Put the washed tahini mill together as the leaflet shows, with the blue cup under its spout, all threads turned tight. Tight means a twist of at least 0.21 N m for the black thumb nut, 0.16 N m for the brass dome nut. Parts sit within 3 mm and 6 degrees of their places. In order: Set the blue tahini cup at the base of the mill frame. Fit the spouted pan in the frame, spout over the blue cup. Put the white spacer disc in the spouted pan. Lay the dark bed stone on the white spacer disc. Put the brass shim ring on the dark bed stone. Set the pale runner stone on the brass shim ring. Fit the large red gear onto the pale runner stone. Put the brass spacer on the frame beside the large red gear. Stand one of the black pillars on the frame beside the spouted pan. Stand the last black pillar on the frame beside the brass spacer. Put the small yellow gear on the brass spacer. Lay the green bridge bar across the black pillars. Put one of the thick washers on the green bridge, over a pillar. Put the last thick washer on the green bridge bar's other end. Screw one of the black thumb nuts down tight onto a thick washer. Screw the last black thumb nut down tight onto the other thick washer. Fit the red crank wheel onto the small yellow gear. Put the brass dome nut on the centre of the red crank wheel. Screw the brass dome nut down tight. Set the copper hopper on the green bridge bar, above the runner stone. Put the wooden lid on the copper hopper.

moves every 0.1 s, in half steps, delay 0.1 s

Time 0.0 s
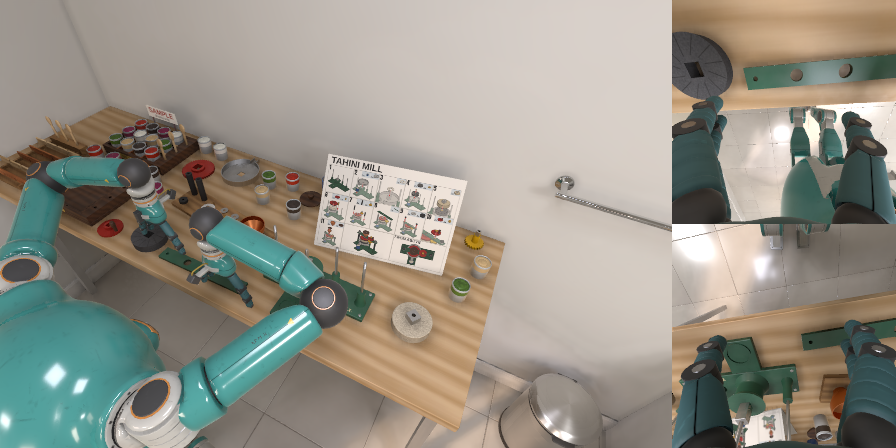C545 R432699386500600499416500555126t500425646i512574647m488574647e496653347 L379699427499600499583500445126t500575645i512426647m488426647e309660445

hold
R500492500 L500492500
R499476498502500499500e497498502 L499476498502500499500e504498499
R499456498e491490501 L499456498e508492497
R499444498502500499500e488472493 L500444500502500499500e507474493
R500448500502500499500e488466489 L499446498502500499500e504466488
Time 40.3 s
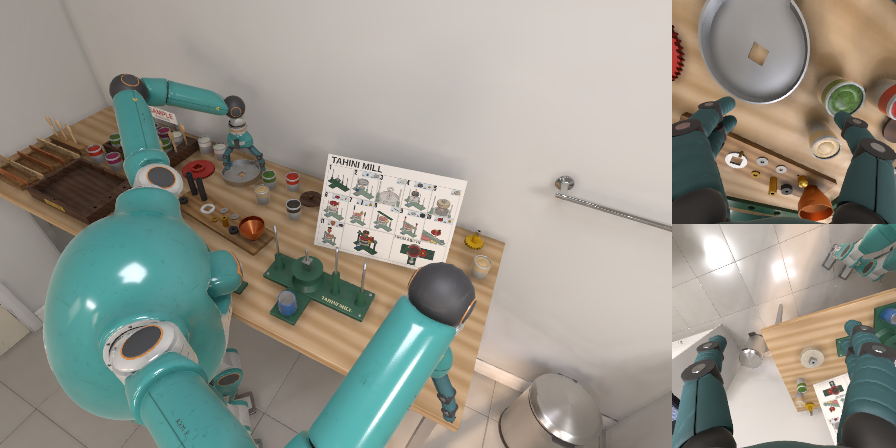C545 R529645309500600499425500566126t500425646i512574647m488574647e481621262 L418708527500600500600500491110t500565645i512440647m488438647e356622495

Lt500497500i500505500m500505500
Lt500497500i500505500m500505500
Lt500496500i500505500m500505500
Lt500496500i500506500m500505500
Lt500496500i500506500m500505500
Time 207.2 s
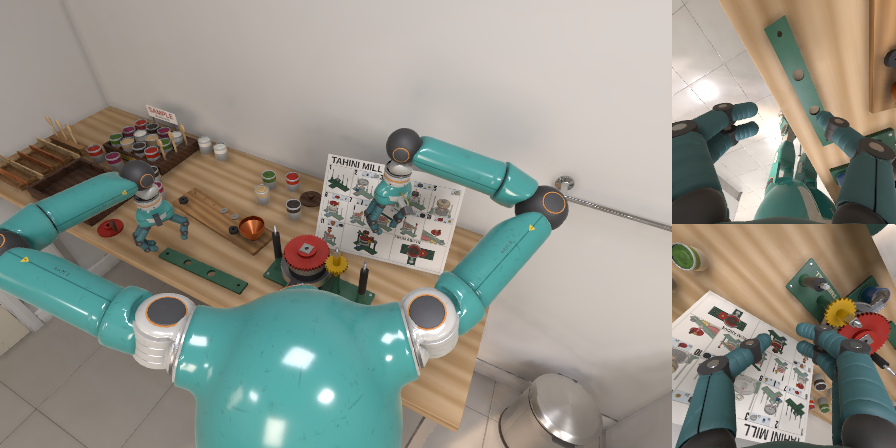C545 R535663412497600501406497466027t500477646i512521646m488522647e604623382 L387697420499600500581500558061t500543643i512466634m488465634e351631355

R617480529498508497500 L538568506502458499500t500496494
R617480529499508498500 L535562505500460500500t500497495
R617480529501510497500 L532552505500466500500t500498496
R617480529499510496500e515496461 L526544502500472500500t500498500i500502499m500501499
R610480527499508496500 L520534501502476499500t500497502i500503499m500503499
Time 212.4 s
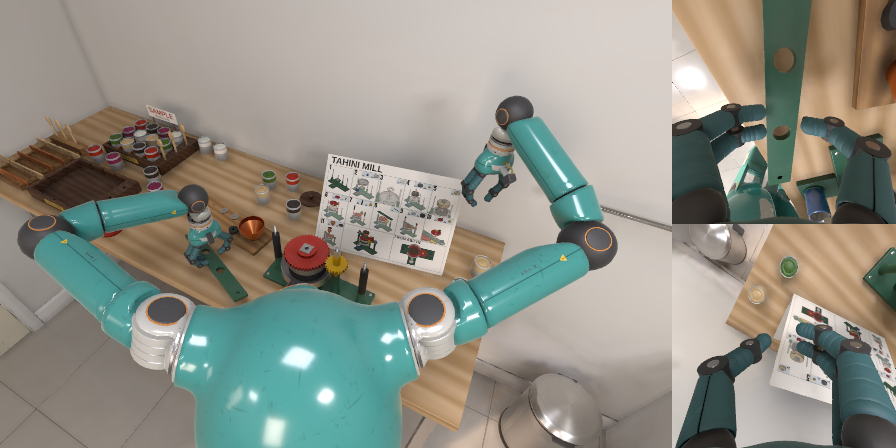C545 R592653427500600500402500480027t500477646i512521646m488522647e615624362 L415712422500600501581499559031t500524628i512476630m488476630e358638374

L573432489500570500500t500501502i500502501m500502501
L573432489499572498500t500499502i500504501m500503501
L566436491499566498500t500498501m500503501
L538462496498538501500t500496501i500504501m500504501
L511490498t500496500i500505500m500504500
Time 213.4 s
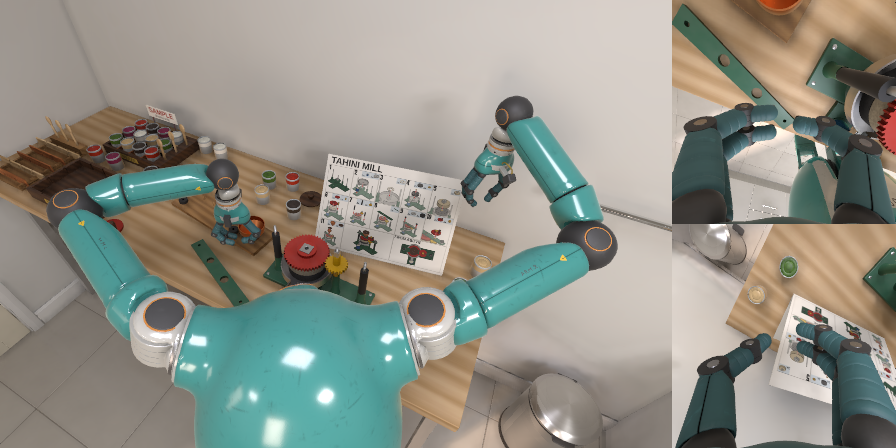C545 R592653427500600500402500480027t500477646i512521646m488522647e615624362 L436692418500600500600500492014t500517630i512487631m488486630e369632385

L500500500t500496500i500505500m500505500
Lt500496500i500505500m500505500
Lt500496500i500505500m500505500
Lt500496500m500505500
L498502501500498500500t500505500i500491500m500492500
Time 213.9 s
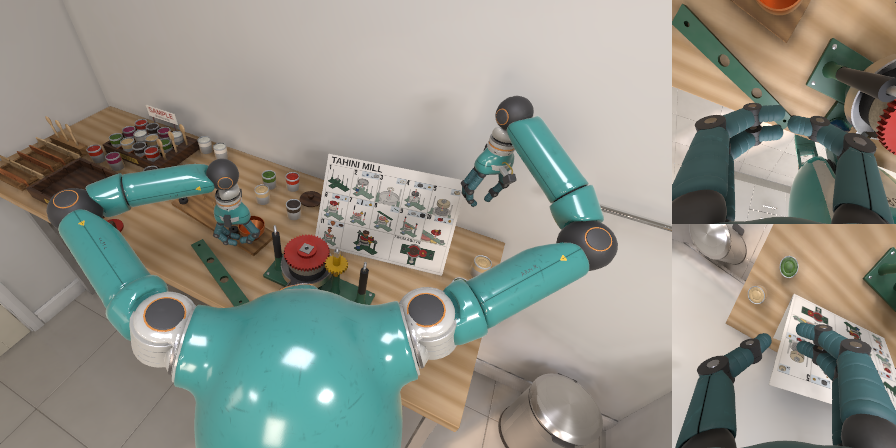C545 R592653427500600500402500480027t500477646i512521646m488522647e615624362 L436692418500600500600500491002t500512630i512494631m488493630e369632385

L494508502500494500500t500514500i500481500m500484500
L488514501500490500500t500522501i500478500m500479500
L486520500500486500500t500518501i500483500m500483500
L481526501500480500500i500488500m500486500
L475534502500474500500
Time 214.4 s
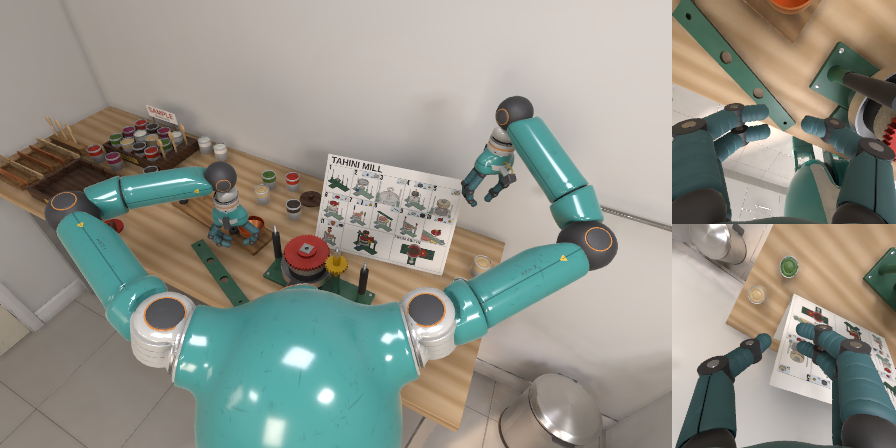C545 R592653427500600500402500480027t500477646i512521646m488522647e615624362 L434695419500600500600500499036t500529631i512475631m488476631e367633384

L471540503500470500500
L465546505500466500500
L462550504502462499500t500500499
L460552505502460499500
L463550503500462500500
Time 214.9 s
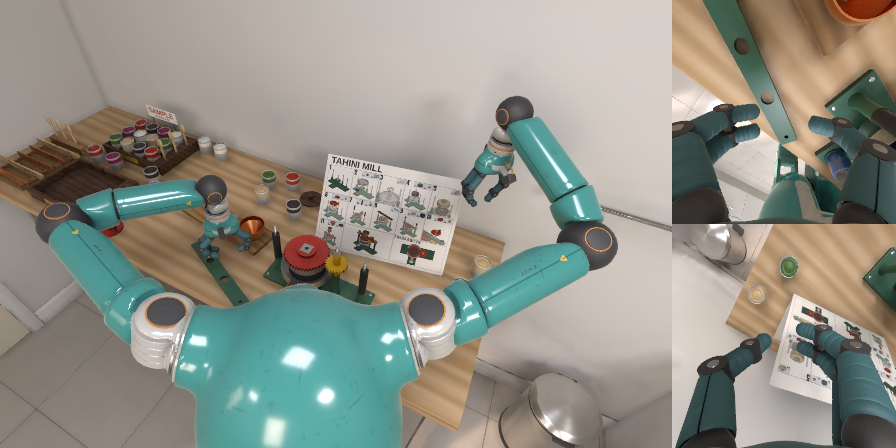C545 R592653427500600500402500480027t500477646i512521646m488522647e615624362 L425706419500600500596500528048t500534631i512468631m488468631e362638380

L466546504500466500500
L471540503500470500500
L475532502500476500500
L479526502500480500500
L484520501501484502500
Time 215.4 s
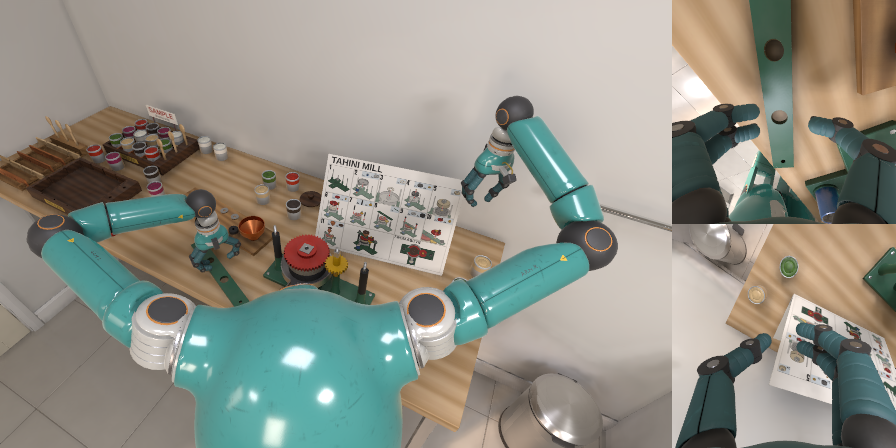C545 R592653427500600500402500480027t500477646i512521646m488522647e615624362 L417718420500600499583500556048t500533630i512468631m488468631e359642376

L489514502501490502500
L496506501500494500500
hold
hold
hold
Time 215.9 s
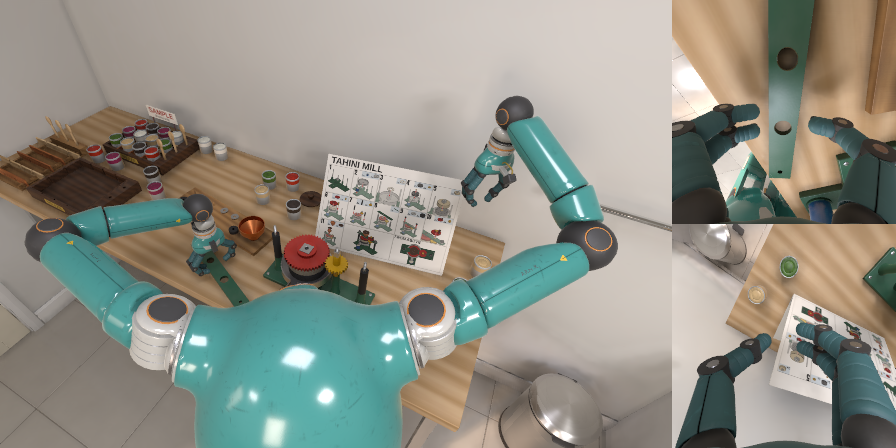C545 R592653427500600500402500480027t500477646i512521646m488522647e615624362 L414721420500600500577500563048t500533630i512468631m488468631e358643375

hold
L500508500
L501518502e503502505
L501532502e502508506
L499538503e503514508
L498540501500502500500
L499528503
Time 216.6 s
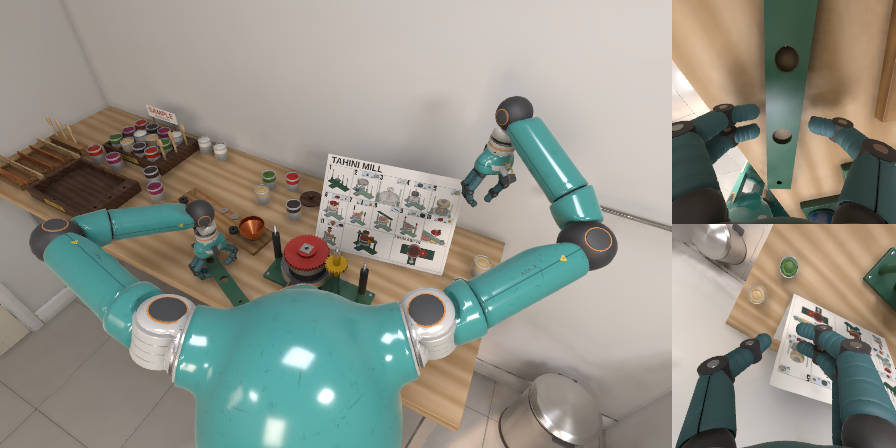C545 R592654427500600500402500480027t500477646i512521646m488522647e615624362 L414727421500600499577501563048t500533630i512468631m488468631e359645376

L500518500
L500510500
hold
hold
hold
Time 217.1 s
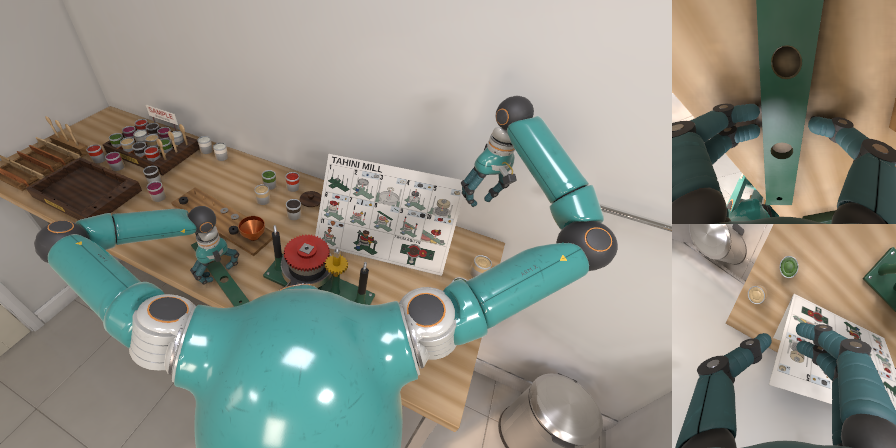C545 R592653427500600500402500480027t500477646i512521646m488522647e615624362 L414732421500600500578500562048t500533630i512468631m488468631e359648377

Lt500495500i500505500m500505500
hold
Li500505500m500505500
Lt500494500i500501500m500505500
Lt500500499m500501500
Lt500497498i500503499m500502499
Lt500495497i500506498m500504498
Lt500492497i500507498m500506498
Lm500506498
Lt500492497i500507498m500506498
hold
Lm500506498
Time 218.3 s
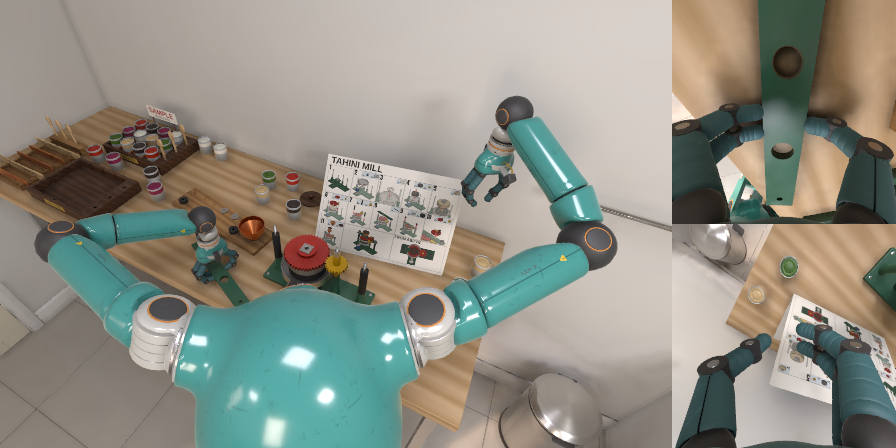C545 R592653427500600500402500480027t500477646i512521646m488522647e615624362 L414732421500600500578500563037t500528629i512473630m488473630e359648377

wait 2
L502496499
L500490500
L500486500
L500484500
L500482500
L500478500
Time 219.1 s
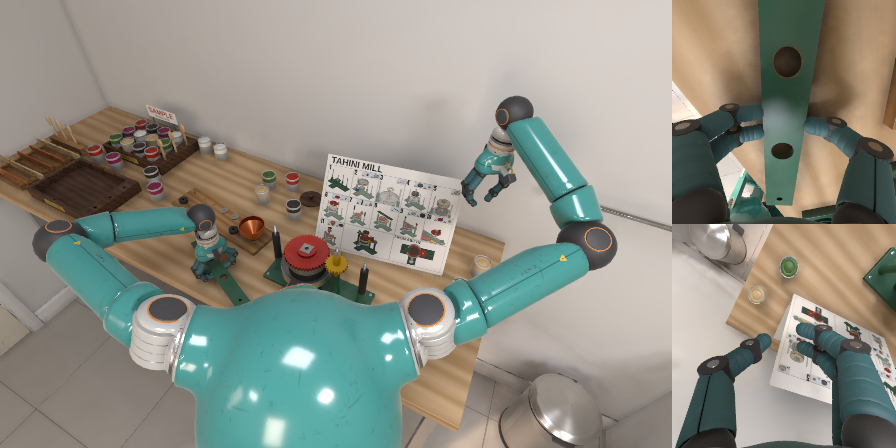C545 R592653427500600500402500480027t500477646i512521646m488522647e615624362 L414729421500600500578500563037t500528629i512473631m488473630e359647377

L502478499
L502484499
hold
hold
hold
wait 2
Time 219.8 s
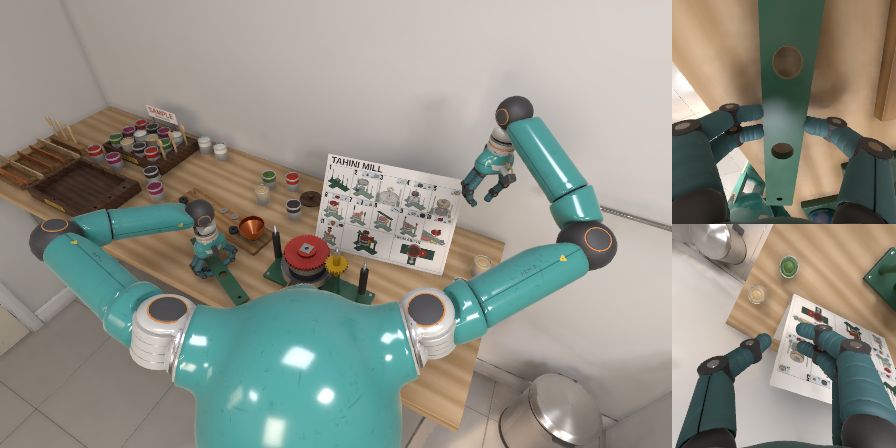C545 R592653427500600500402500480027t500477646i512521646m488522647e615624362 L414726421500600500578500562037t500528629i512473631m488473630e359645376

L502492499
L504484499500504500500
L510474500500510500500
L515470497500516500500
L522464497500520500500
L527462496500524500500
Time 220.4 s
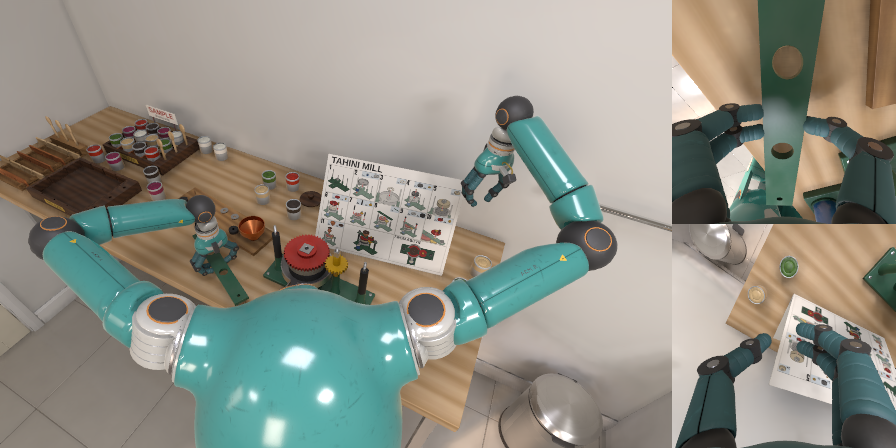C545 R592653427500600500402500480027t500477646i512521646m488522647e615624362 L416721421500600500582500557037t500528629i512473631m488473630e359643376

L531456496500530500500
L533452495500534500500
L535450495499536498500
L538448496500536500500
L540448495500538500500e521476520
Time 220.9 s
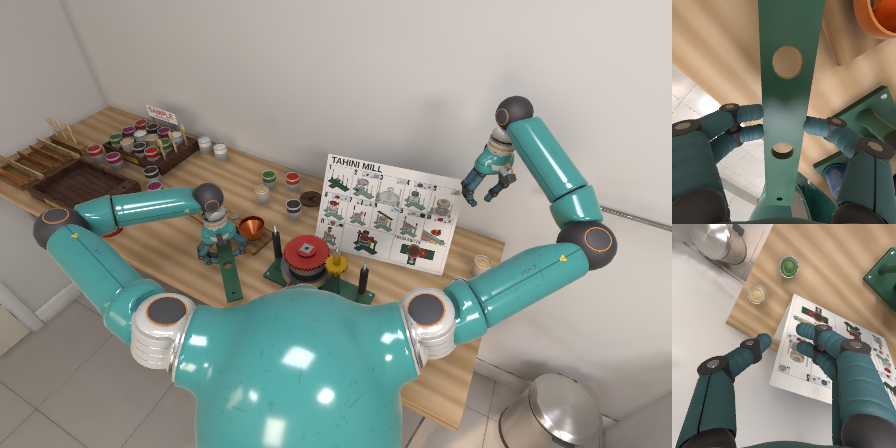C545 R592653427500600500402500480027t500477646i512521646m488522647e615624362 L424709420501600500595500531037t500528629i512473631m488473630e362639380

L540448495498538501500e521476520
L537448494498538501500e522478519
L538448496499538498500
L540448495499538498500
L539448493500538500500
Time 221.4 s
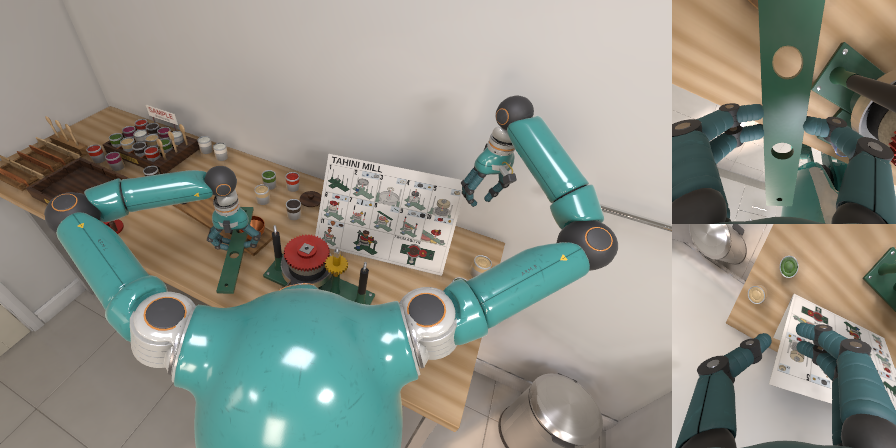C545 R592653427500600500402500480027t500477646i512521646m488522647e615624362 L435696418500600500600500496037t500528629i512473631m488473630e368634385

L540448495500538500500
L538452496500538500500
L540460495500538500500
L539468493499538498500
L538470496499538498500
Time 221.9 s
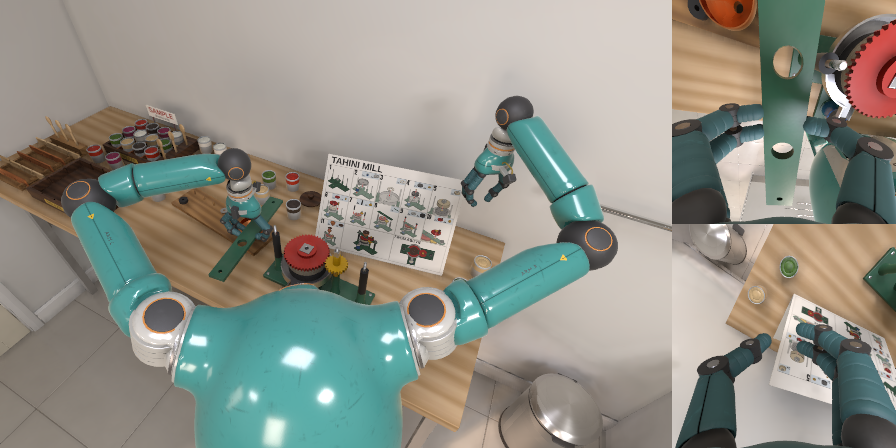C545 R592653427500600500402500480027t500477646i512521646m488522647e615624362 L445683417500600499592499460037t500528629i512473631m488473630e375629391

L538476496500538500500
L540482495500538500500e531490520
L538488496502538499500e530492519
L537492494502538499500e530498519
L537492494500538500500e532500519
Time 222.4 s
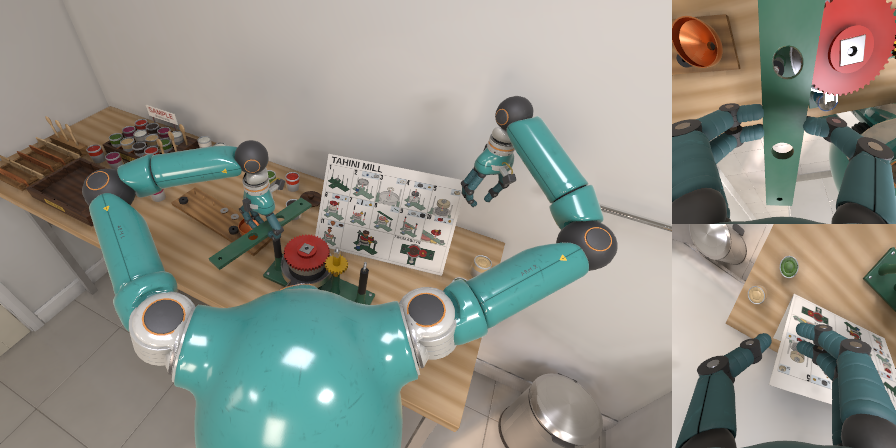C545 R592654427500600500402500480027t500477646i512521646m488522647e615624362 L456678416501600499572499430037t500528629i512473631m488473630e384627396

L540494495500538500500e534500518
L540494495499538498500
L538494496499538498500
L535496495502538499500
L537494494502538499500
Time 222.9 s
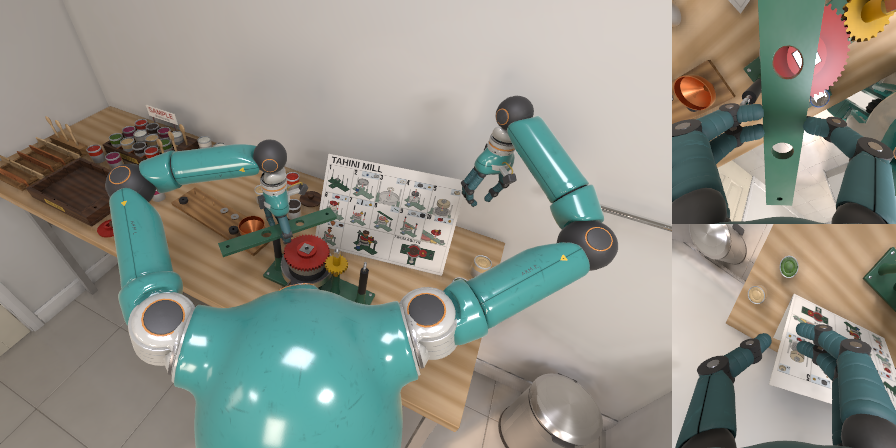C545 R592653427500600500402500480027t500477646i512521646m488522647e615624362 L467676414501600498542498409037t500528629i512473631m488473630e393628402

L540494495500538500500
L540494495500538500500
L537494494502538499500
L537496494502538499500
L538496496500538500500
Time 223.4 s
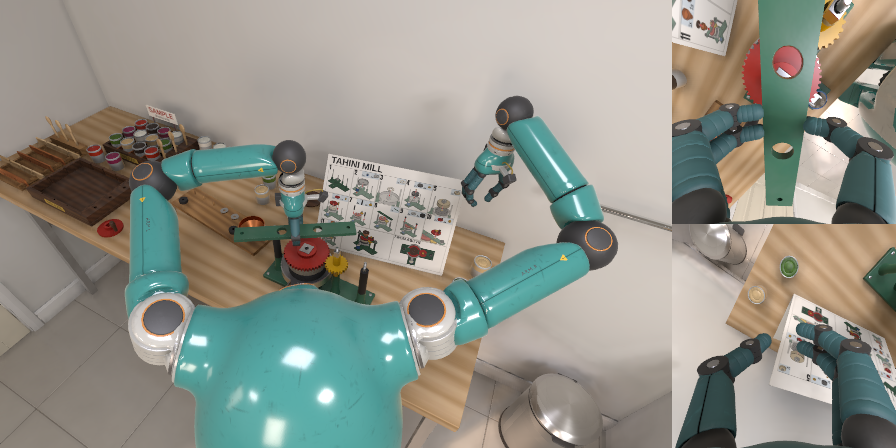C545 R592653427500600500402500480027t500477646i512521646m488522647e615624362 L477675413501600499506499400037t500528629i512473631m488473630e403629406

L540496495499538498500
L538498496501538497500
L533500495502534499500
L530500494500530500500
L525498495500524500500
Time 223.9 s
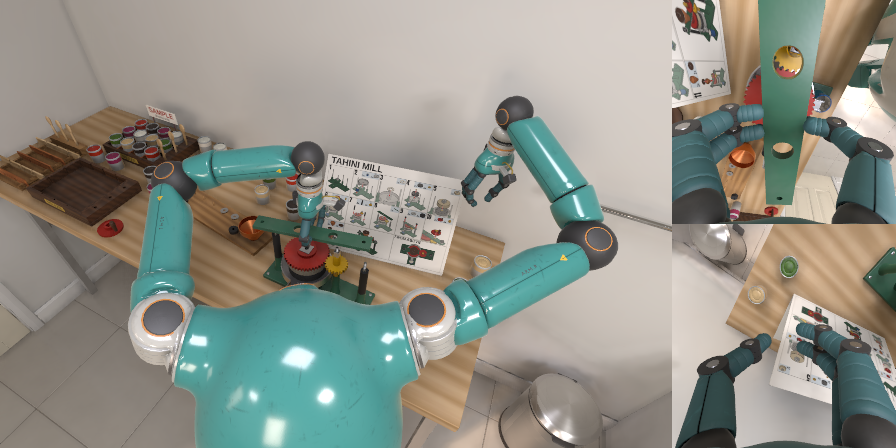C545 R592653427500600500402500480027t500477646i512521646m488522647e615624362 L487675411502600498471499404037t500528629i512473631m488473630e413630408

L521498498502520499500
L514498500502514499500
L509500499500510500500
hold
L502498499t500493498i500508497
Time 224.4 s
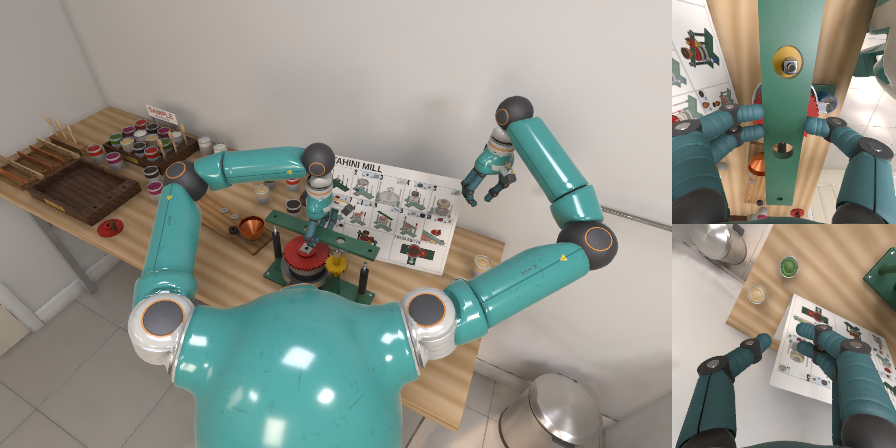C545 R592653427500600500402500480027t500477646i512521646m488522647e615624362 L492675411502600498455499411037t500528629i512473631m488473630e418631409

hold
hold
hold
L497500499
L496504501
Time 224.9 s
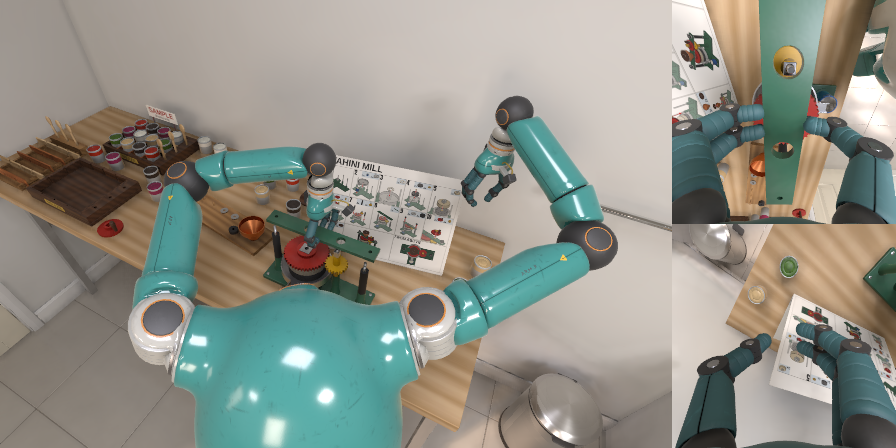C545 R592653427500600500402500480027t500477646i512521646m488522647e615624362 L492675411502600498455499411037t500528630i512474631m488474630e418631409

L494508499
L492510498500502500500e490498500
L492514498
L494518499501500502500
L497518499
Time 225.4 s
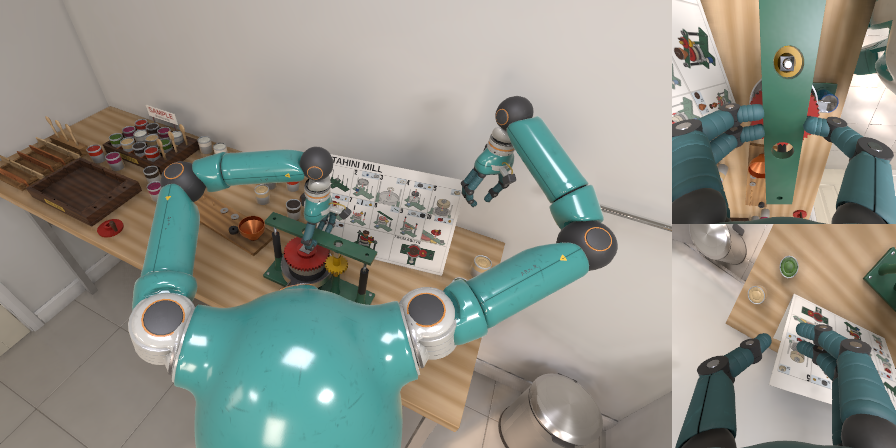C545 R592654427500600500402500480027t500477646i512521646m488522647e615624362 L491678410502600498454499411037t500528630i512474631m488474630e416632409

L500514500
L500506500
hold
hold
hold
